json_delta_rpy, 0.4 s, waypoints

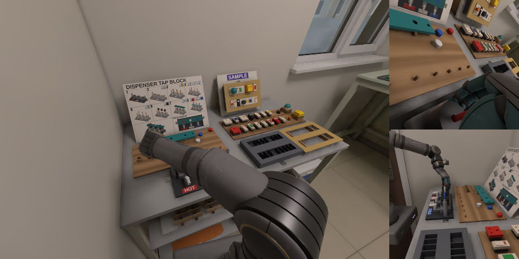R 400 113 71, 1 0 -100, 55 -84 1, 36, tips 12 15 104, 18 63 105, 3 64 105. Camera 24 142 537, 77 -15 -62, -20 -98 0

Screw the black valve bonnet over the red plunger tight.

{"arm": {"position": {"x": -1.6, "y": 0.9, "z": 0.5}, "rotation": {"roll": -0.1, "pitch": 0.4, "yaw": 44.3}, "grip": 0.54, "thumb": {"thumb_x": 0.5, "thumb_y": -4.2, "thumb_z": 0.1}, "index": {"index_x": -0.4, "index_y": 4.3, "index_z": 0.1}, "middle": {"middle_x": -0.1, "middle_y": 4.1, "middle_z": 0.1}}}
